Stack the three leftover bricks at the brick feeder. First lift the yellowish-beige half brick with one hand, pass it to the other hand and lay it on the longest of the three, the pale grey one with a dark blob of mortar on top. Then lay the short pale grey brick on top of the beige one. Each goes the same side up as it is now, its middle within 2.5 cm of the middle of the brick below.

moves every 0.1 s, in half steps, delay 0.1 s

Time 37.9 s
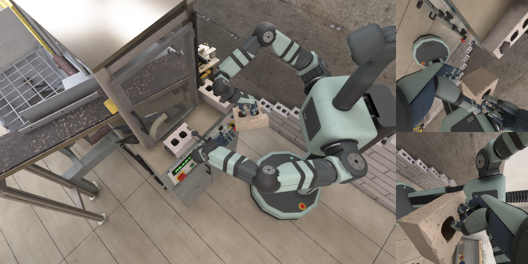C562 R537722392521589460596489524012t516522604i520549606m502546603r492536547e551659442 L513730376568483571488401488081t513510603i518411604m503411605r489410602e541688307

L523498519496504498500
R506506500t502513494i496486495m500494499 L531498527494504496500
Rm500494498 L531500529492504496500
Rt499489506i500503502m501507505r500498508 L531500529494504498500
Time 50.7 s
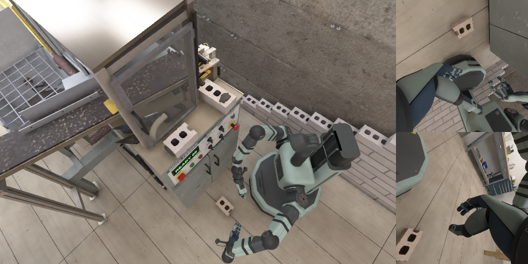C562 R537900344485598485548493412034t512516605i520563606m505563605r492534555e559805408 L526896293535486592487401490081t513510603i518411604m503411605r489410602e564836269

R502540502e500544500 L500538500e498544500
R502540502e500544500 L502540500e498546500
R500542500e498546500 L502542500e496548500
R500544500e496546500 L502544502e496548500
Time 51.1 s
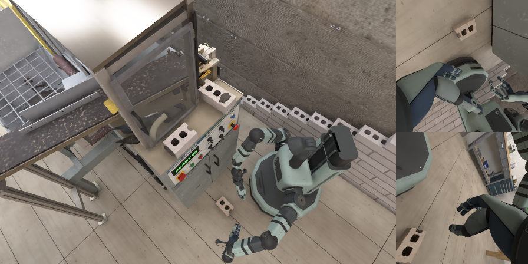C562 R537910344485598485548493412034t512516605i520563606m505563605r492534555e559814408 L526905292535486592487401490081t513510603i518411604m503411605r489410602e564845269

R502540500e498544500 L500540502e498546500
R502540502e500542500 L500538502e498544500
R500540502e500544500 L502540500e498546500
R500542500e498546500 L502542500e498548500
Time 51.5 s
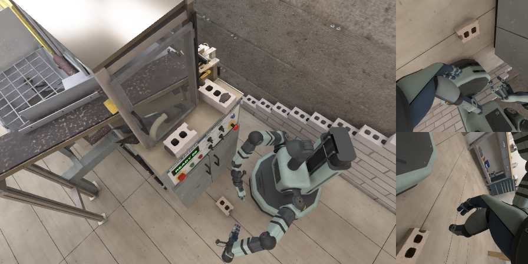C562 R537919344485598485548493412034t512516605i520563606m505563605r492534555e559823409 L526914293535486592487401490081t513510603i518411604m503411605r489410602e564854269

R500544500e498546500 L500542502e498548500
R502544500e498546498 L500542502e498548500
R500544502e498544498 L502542500e498548500
R500542502e498544500 L502542500e498546500
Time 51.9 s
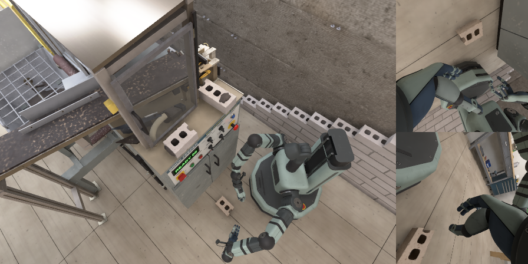C562 R537928344485598485548493412034t512516605i520563606m505563605r492534555e559833408 L526924293535486592487401490081t513510603i518411604m503411605r489410602e564864269

R500540500e498544500 L500540500e498546500
R502538500e500542500 L500538502e498544502
R502538500e500542500 L502536502e498544502
R500534500e502540502 L502532502e500540502
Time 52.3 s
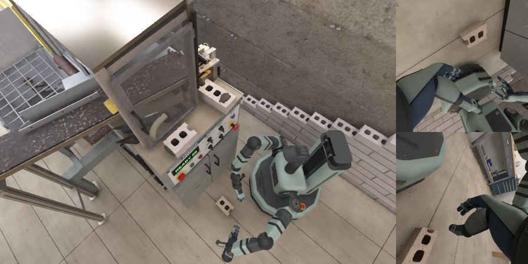C562 R537937344485598485548493412034t512516605i520563606m505563605r492534555e559842409 L526932293535486592487401490081t513510603i518411604m503411605r489410602e564873269

R500526502e502534504 L500526500e500536500
R500518502e502524502 L500518500e500526500
R502512500e498514500 L502510500e498516500
L502506502e498508502
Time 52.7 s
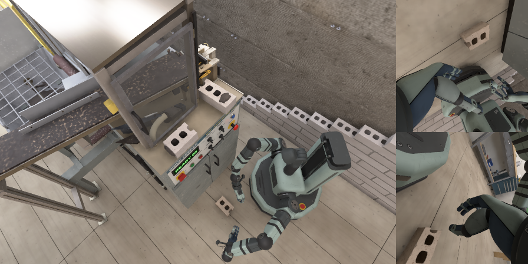C562 R537941344485598484548493412034t512516605i520563606m505563605r492534555e560846409 L526937293535486592487401490081t513510603i518411604m503411605r489410602e565877269

Le496506500
R500500502
hold
hold
R490516500500496502500
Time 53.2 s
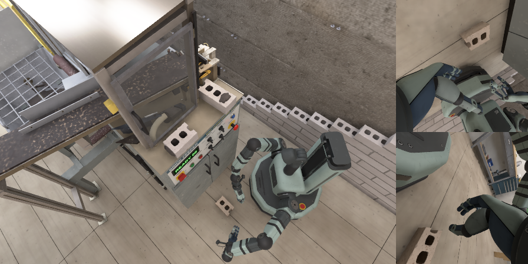C562 R537942344485598484548493412034t512516605i520563606m505563605r492534555e560847409 L526937293535486592487401490081t513510603i518411604m503411605r489410602e564878269

R478534501498490502500
R468552501498486500500
R460564500498484500500e448570498
R452578498498482502500e442588502
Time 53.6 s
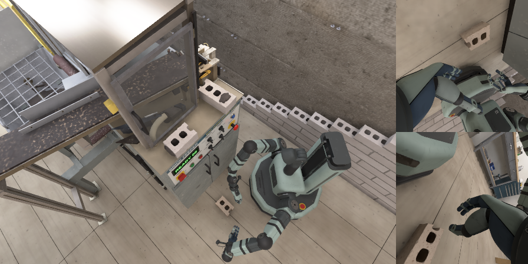C562 R532950344486598483554493416034t512516605i520563606m505563605r492534555e554854408 L526937293535486592487401490081t513510603i518411604m503411605r489410602e564878269

R444586498498484502500e446600498
R444590496498490502500e456606492
R450588492500492502500e465608487
R458582490500494502500
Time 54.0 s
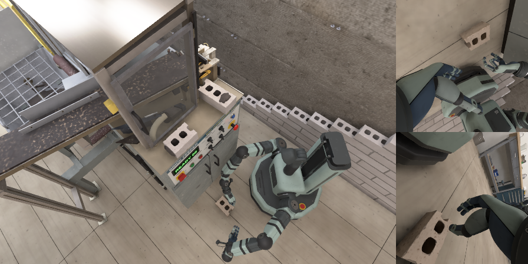C562 R520969343487597481562493422034t512516605i520563606m505563605r492534555e543874407 L526937293535486592487401490081t513510603i518411604m503411605r489410602e564878269

R465570487500494504500
R475554487500494504500
R484540489
R490520494
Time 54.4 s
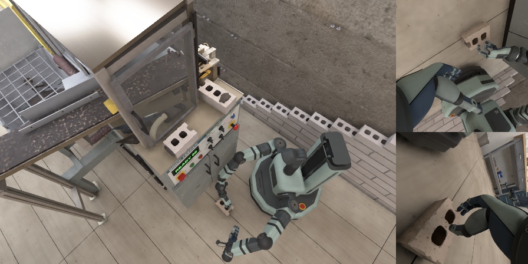C562 R513983341487597481566494425034t512516605i520563606m505563605r492534555e540893405 L526937293535486592487401490081t513510603i518411604m503411605r489410602e564878269

R496506500500500502500
hold
hold
R502498500
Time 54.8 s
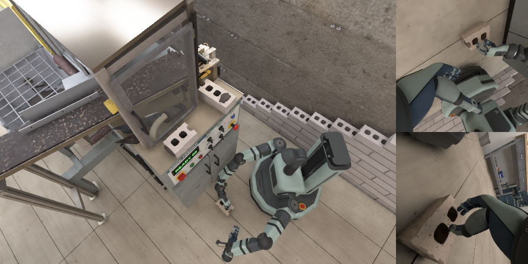C562 R512985340486597481566495425034t512516605i520563606m505563605r492534555e540896404 L526937293535486592487401490081t513510603i518411604m503411605r489410602e564878269

hold
R500504500
R496512502
R494524504
R494532504
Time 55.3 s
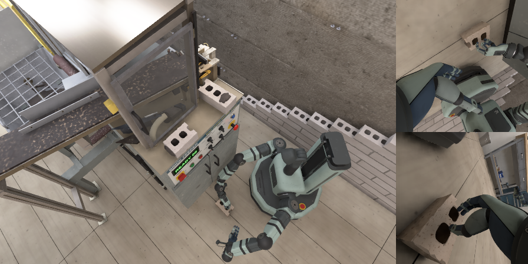C562 R512987341486597481566495425034t512516605i520563606m505563605r492534555e540900404 L526937293535486592487401490081t513510603i518411604m503411605r489410602e564878269

R496536502
R496532498
R498524498
R498516498
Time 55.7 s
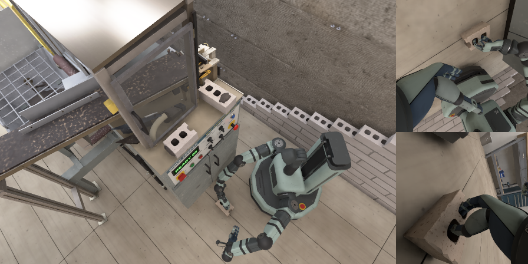C562 R511994341486597481566495425034t512516605i520563606m505563605r492534555e541907403 L526937293535486592487401490081t513510603i518411604m503411605r489410602e564878269

R500510498
hold
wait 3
R500498500
R500498498
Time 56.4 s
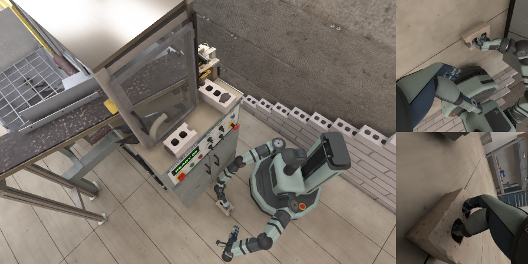C562 R511996341486597481566495425034t512516605i520563606m505563605r492534555e541909403 L526937293535486592487401490081t513510603i518411604m503411605r489410602e564878269

R500498498
hold
hold
R500502500t500505500i500496500m500496500
R500506498t500506500i500494500m500495500
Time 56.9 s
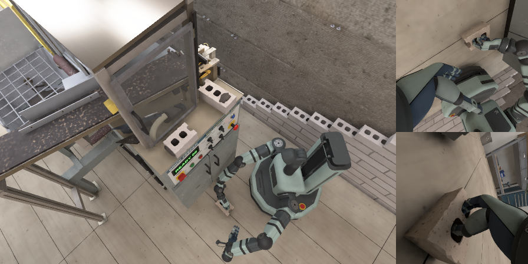C562 R510996340486597481566495425032t512517605i520562606m505562605r492534555e541910403 L526937293535486592487401490081t513510603i518411604m503411605r489410602e564878269

R500508498t500506500m500495500
R498506500t500505500i500494500m500495500
R500504500t500505500i500494500m500495500
Rt500499500i500494500m500495500
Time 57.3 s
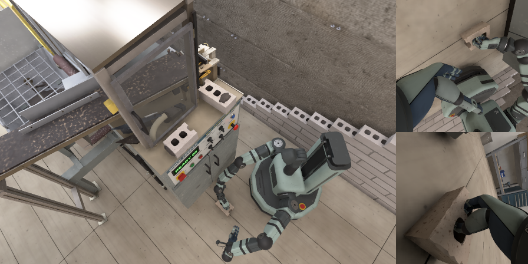C562 R510998340486597481566495425019t512523605i520554606m505555605r492534555e542912403 L526937293535486592487401490081t513510603i518411604m503411605r489410602e564878269

Ri500494500m500495500
Ri500494500m500495500
Ri500499500m500495500
Rt501508498i499496498m500498498
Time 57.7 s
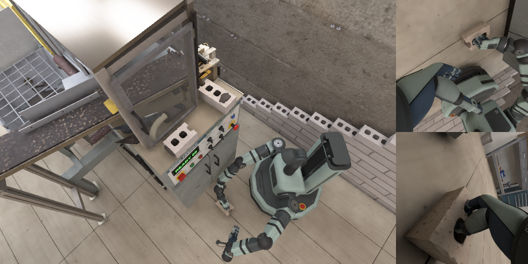C562 R510998340486597481566495425017t512521605i520550606m505550606r492534555e542912403 L526937293535486592487401490081t513510603i518411604m503411605r489410602e564878269

Rt502521494i498491496m500493496r500500498
Rt503530488i497486494m499488493
Rt503531487i497484493m499486493r500500497
Ri498483493
R502494502r500500498
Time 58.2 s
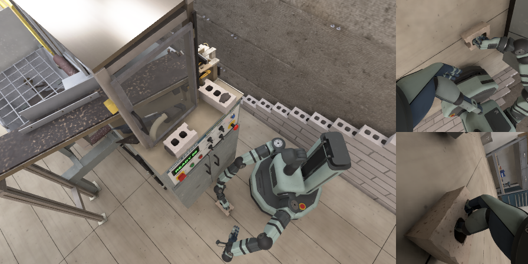C562 R510998340486597481566495425013t512524604i518550605m506550605r492534553e542912403 L526937293535486592487401490081t513510603i518411604m503411605r489410602e564878269

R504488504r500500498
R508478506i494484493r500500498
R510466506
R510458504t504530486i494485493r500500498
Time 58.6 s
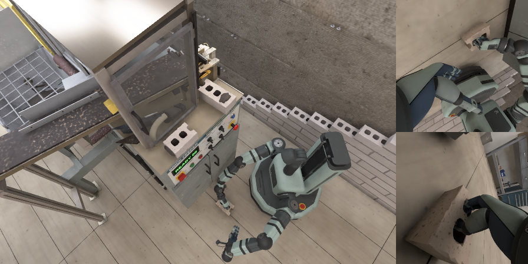C562 R512997341486597482566495425013t512524604i521549605m506550605r492534550e541907403 L526938293535486592487401490081t513510603i518411604m503411605r489410602e564878269

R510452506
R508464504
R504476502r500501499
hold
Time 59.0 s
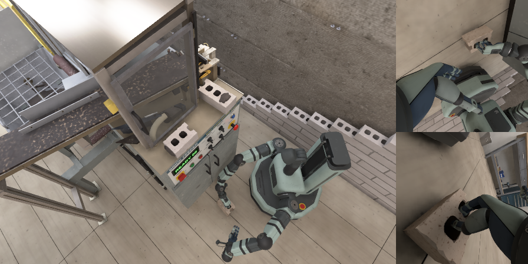C562 R513990341486597481566495425013t515524604i517550606m506549605r492534549e540900404 L526937293535486592487401490081t513510603i518411604m503411605r489410602e565878269

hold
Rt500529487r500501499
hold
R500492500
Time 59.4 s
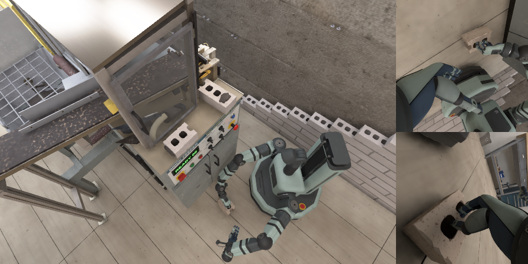C562 R513990341486597481566495425013t516524604i517550606m506549605r492535548e540900404 L526937293535486592487401490081t513510603i518411604m503411605r489410602e565878269

R500496500
R500500500
R502504500t499529487
R500504500
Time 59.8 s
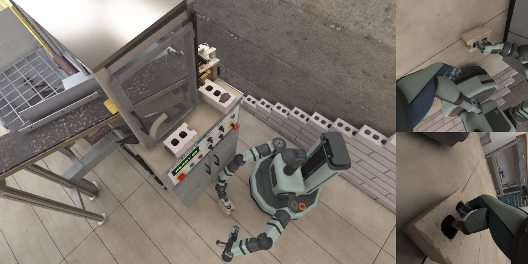C562 R513991341486597481566495425013t516524604i517550606m506549605r492536547e540901404 L526937293535486592487401490081t513510603i518411604m503411605r489410602e565878269

R500502502
R502500502
hold
hold
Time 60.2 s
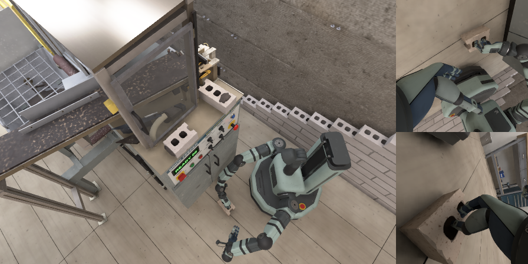C562 R513993341486597481566495425013t514524604i517550606m506550605r492536547e540903403 L526937293535486592487401490081t513510603i518411604m503411605r489410602e565878269

R502496504
hold
R502504502t499522492i500486494m499489494
Rt500508498i500495498m500496498
R502502504t500499500i500501500m500501500
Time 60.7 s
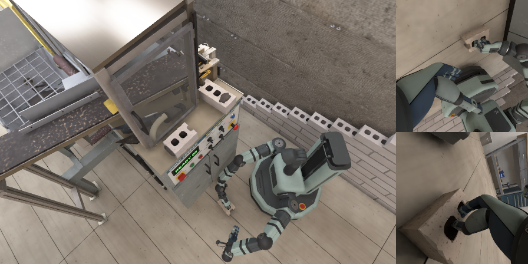C562 R513994341486597480566495425013t514524604i518550605m506550605r492536547e540904403 L526937293535486592487401490081t513510603i518411604m503411605r489410602e564878269

hold
Ri499501500m500501500
Rt500499500i499501500m500501500
Rt500497500i499503500m500503500
